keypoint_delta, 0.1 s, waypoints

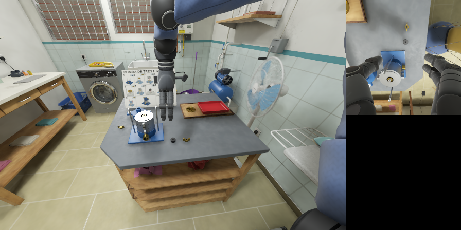R -27 289 457, -1 100 1, 2 1 -100, 107, tips 0 -66 177, 15 64 178, -15 64 178. Base. Head -12 36. Camera 507, 0 58 81, 100 0 0

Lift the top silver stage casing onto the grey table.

R461491516519500503483500496t500499500i500500500m500500500 B500500500 E505500
